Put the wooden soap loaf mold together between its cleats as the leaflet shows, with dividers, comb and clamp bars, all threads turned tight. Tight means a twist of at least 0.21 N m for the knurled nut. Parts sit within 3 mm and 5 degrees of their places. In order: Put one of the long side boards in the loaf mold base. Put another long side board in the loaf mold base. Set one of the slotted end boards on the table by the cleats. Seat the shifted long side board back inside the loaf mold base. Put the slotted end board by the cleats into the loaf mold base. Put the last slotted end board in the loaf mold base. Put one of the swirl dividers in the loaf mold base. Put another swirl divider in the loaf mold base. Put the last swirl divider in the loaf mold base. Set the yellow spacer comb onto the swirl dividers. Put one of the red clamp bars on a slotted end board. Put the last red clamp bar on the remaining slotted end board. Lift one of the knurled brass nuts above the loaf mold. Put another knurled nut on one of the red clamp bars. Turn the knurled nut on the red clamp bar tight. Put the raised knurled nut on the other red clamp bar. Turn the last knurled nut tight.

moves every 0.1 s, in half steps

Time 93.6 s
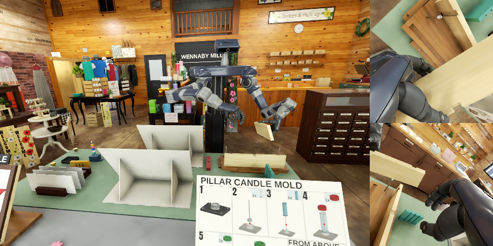C518 R566574475533594490590466472028t515525625i523568625m506568626r490541566l479539560e475543543 L622600515403524501477406527080t515504625i523409625m506408626r490457556l478458551e666593594

L512504510523482525500
L512504510522482524500
L511504512520482522500
L509502510522482521500
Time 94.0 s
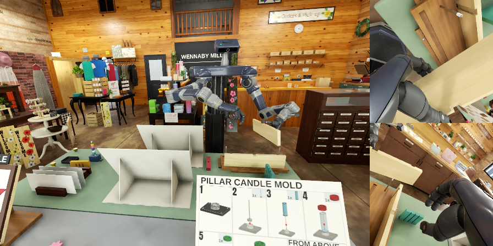C518 R566574475533594490590466472028t515525625i523568625m506568626r490541566l479539560e475543543 L624601516401507490492401508080t515504625i523409625m506408626r490457556l478458551e664595597

L508502509516486518500
L505500506512490513500t499471501
L503498506
hold
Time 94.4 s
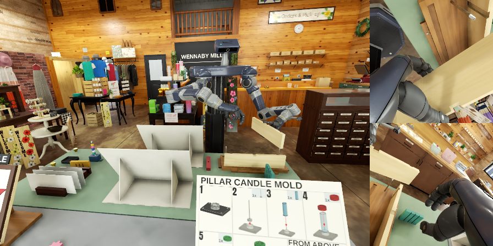C518 R566574475533594490590466472028t515525625i523568625m506568626r490541566l479539560e475543543 L625601516401501483500400499080t515504625i523408625m506408626r490457556l478458551e662597599

hold
L500498503
R504498504
R519500512503496500500
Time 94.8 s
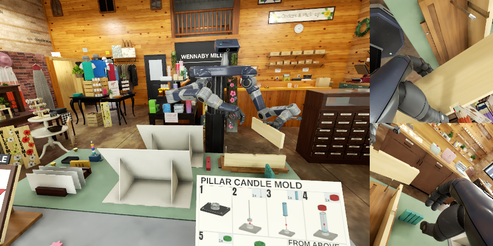C518 R567574476533594490590466472028t515525625i523568625m506568626r490541566l479539560e475543543 L625601517401501484499400499080t514504625i523408625m506408626r490457556l478458551e662597599

R539502521506492500500
R563502529510486502500e531490463
R581504537514482503500e544488454
R590504542517480506500e559488446
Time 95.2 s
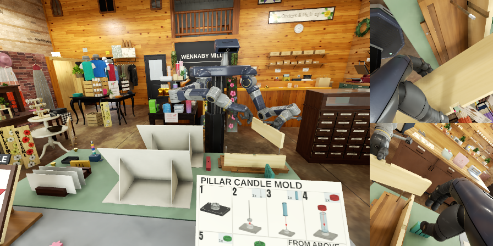C518 R581575483531595503593470480028t515525625i523568625m506568626r490541566l479539560e481542536 L625600516401501484499400499080t514504625i523409625m506408626r490457556l478458551e662596599

R594506543518480508500e569484442
R596506545519478512500e577478442 Lt499472501i500518500
R596504545519478515500e591476443
R596502545515480519500e600474449
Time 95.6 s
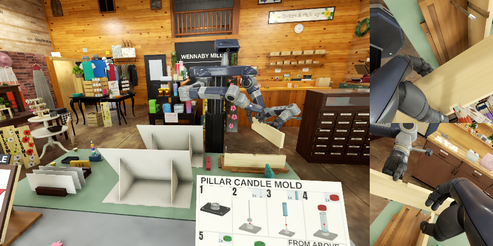C518 R602577492520596521598482492028t515525625i523568625m506568626r490541566l479539560e498537524 L625601516401501484499400499080t514504625i524409625m506408626r490457556l478458551e662597599

R596504545512480522500e609474456
R593506545506480521500e616474464
R587504545502480520500e610476478
R569504537501484516500e594486487
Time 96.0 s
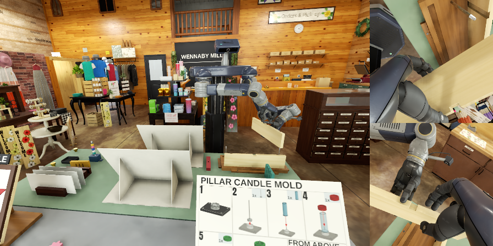C518 R621579502500596527600498507028t515525625i523568625m506568626r490541566l479539560e522531516 L626601517401501484499400499080t514504625i524409625m506408626r490457556l478458551e662597599

R548500526498490510500e568488494
R524500514498496504500
hold
hold
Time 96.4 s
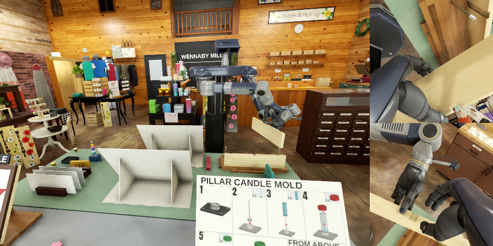C518 R626579504496596527599501510028t515525625i523568625m506568626r490541566l479539560e531530516 L626601517401501484499400499080t514504625i524409625m506408626r490457556l478458551e662597599

hold
hold
hold
R498508507499500499500
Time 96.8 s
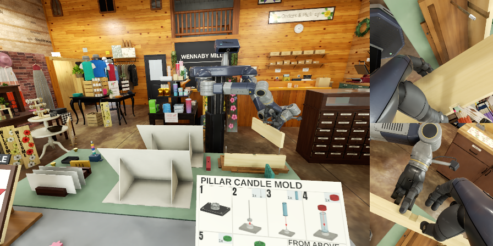C518 R626579504497596526600501510028t515525625i523568625m506568626r490541566l479539560e531530516 L626601517401501484499400499080t514504625i524409625m506408626r490457556l478458551e662597599

R497516511
R495524513497500500500
R495528513
R495530513
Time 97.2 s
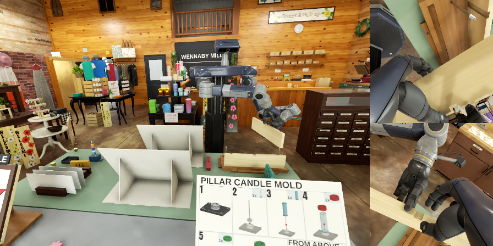C518 R625585506497597525600501510028t515525625i523568625m506568626r490541566l479539560e529532516 L626601517401501484499400499080t514504625i524409625m506408626r490457556l478458551e662597599

R497528511 Lt501472501i499518500m500515498
R498524510
R497520508e499508501
R498516507e503506500
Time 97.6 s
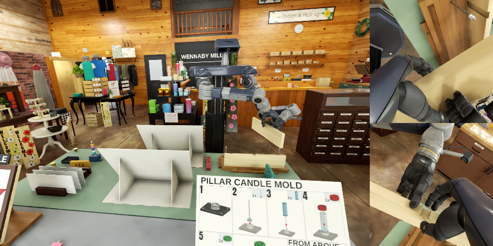C518 R625590508497597525600501510028t515525625i523568625m506568626r490541566l479539560e528535516 L626601517401501484499400499080t514504625i524409625m506408626r490457556l478458551e662596599

R497512506e503508500
R498506504e503508500
Re503502500
hold
Rt500507500i500495500m500494500
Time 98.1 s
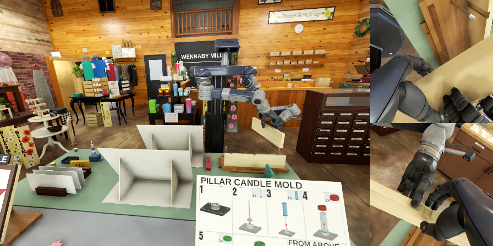C518 R625592508497597525600501510028t515525625i523568625m506568626r490541566l479539560e528536516 L626601517401501484499400499080t514504625i524409625m506408626r490457556l478458551e662596599

hold
Rm500494500
Rt500506500i500495500m500494500
Rt500506500i500495500m500494500
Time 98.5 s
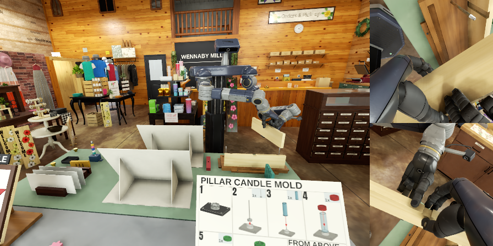C518 R625592508497597525600501510015t515532625i523563625m506561626r490541566l479539560e528536516 L626601517401501484499400499080t514504625i524409625m506408626r490457556l478458551e662596599

Rt500501500i500495500m500494500
Rt500500499i500495500m500499499
Rt500508498i500498499m500497498
Rt500514496i500498498m500496497r500500498l500500498
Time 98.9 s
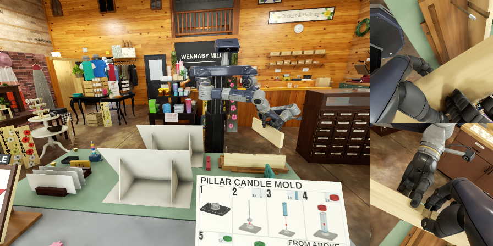C518 R625591508497597525600501510014t515530625i524559626m507559626r490541566l479539560e528536516 L626601517401501484499400499080t514504625i524409625m506408626r490457556l478458551e662596599

Rt501516496i499497498m499494498r500500497
Rt501514496m499493497l501500497
Ri499495499r500500497
Rr500500497l501501498
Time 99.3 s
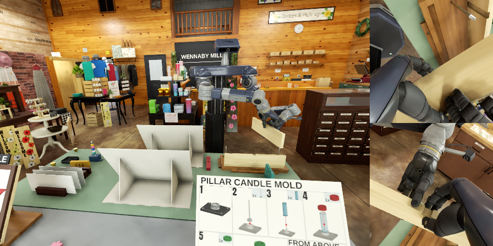C518 R625592508497597525600501510011t515533625i523560625m506560626r490541563l479540557e528536516 L626601517401501484499400499080t514504625i524409625m506408626r490457556l478458551e662596599

Rl500500498
Rr500500497l500500498 Lt501473501
hold
Rr500501497l500501498
R497500503
hold
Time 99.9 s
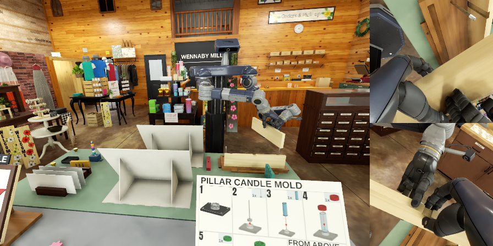C518 R625592508497597525600501510011t515533625i523560625m506560626r490541559l478540554e528536516 L626601517401501484499400499080t515504625i524409625m506408626r490457556l478458551e662596599

Rr500501498l500501498
R498498504
hold
Rr500501499 L499498501t501479502i499513500m500511499
Lt500493501i500504500m500504500
Lt500501500i500499500m500499500
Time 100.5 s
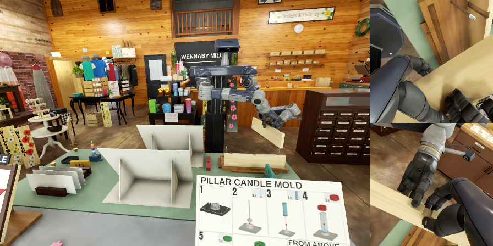C518 R625592508497597525600501510011t515533625i523560625m506560626r490543556l478542551e528536516 L626601517401501484499400499082t515505625i524408625m506408626r490457556l478458551e662596599

Lt500502500i500498500m500498500
Lt500503500i500497500m500497500
Lt501504499i500497500m500497500
Lt501505499i500489499m500488500r500502503l501502503
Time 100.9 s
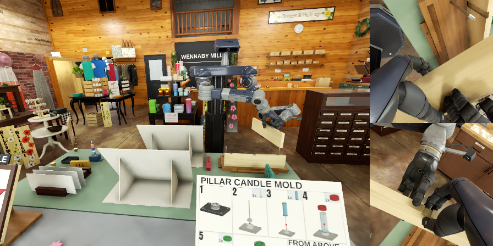C518 R625592508497597525600501510011t515533625i523560626m506560626r490543556l478542551e528536516 L626601516401501484499400500090t515508624i524403625m506403626r490457556l478458551e662596599

Lm500488499r500501503l500501503
Lm500492499r500502506l500501504
Li500499500m500499500l500501502
L500500503l501502504
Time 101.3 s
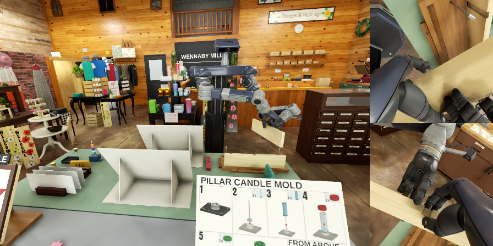C518 R625592508497597525600501510011t515533625i523560626m506560626r490543556l478542551e528536516 L626601516401501484499400500096t515512623i524394624m506394625r490459562l478460555e662596599

L508500506m500501500r500500502l501501504
L520500506r500500502
L529500508r500500502
L538498509r500500502
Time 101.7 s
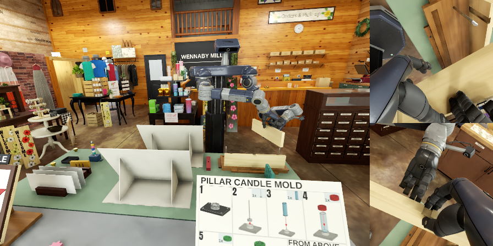C518 R625592508497597525600501510011t515533625i524560626m506560626r490543556l478542551e528536516 L631601517401501484499400500096t516512623i524395624m506394625r490459564l479461559e663596600

L539498510
L539500510
L532500508
L522498507
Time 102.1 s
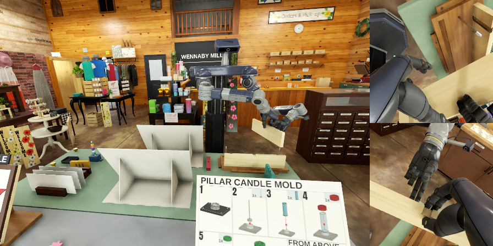C518 R625592508497597525600501510011t515533625i524560626m506560626r490543556l478542551e528536516 L638601519401501484500400500096t516512623i524395624m506394625r490459565l479461559e666595600

L511498503
Rt502513497i499494498
hold
hold
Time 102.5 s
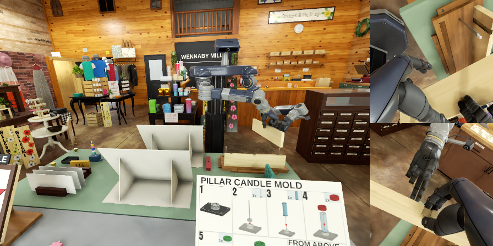C518 R625592508497597525600501510011t515533625i523560626m506559626r490543556l478542551e528536516 L640601519401501484499400500096t516512623i524395624m506394625r490459565l479461559e666594600

hold
hold
L494500503
hold
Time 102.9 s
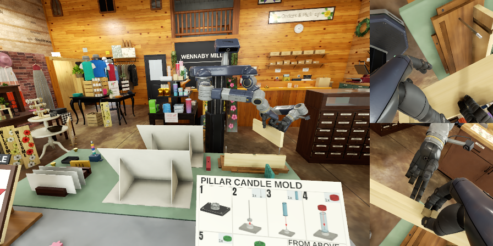C518 R625592508497597525600501510011t515533625i523560626m506559626r490543556l478542551e528536516 L639601519401501484499400500096t516512623i524395624m506394625r490459565l479461559e666594600

hold
hold
Rt501513496m500494498 L503496503494504497500t499488501i500508501m500509500
L507494505488510492500t499484501i500512501m500512500
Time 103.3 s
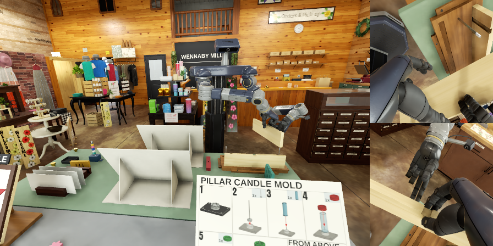C518 R625592508497597525600501510011t515533625i523560626m506559626r490543556l478542551e528536516 L640601519401501485499400501096t515509624i524397625m506396625r490459565l479461559e666594600

L511494506481514488500i500513500m500512500
L514492506476518486500t500489500i500511500m500512500
L515490508474520486500t500487500i500511500m500512500
L515490508472520485500t500486500i500512500m500512500e520492498
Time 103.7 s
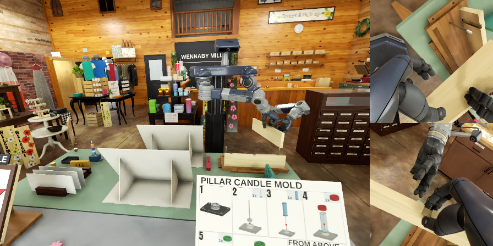C518 R625592508497597525600501510011t515533625i523560626m506560626r490543556l478542551e528536516 L643600521401511499489403521059t515489624i524415626m506415625r490459565l479461559e669593599

L512490508472522485500t500488500i500511500m500512500e520492501
L512490508472522485500t500490500i500512500m500512500
L515490508472520485500t500491500i500512500m500512500
L515492508472520485500t501499500i500502500m500501500
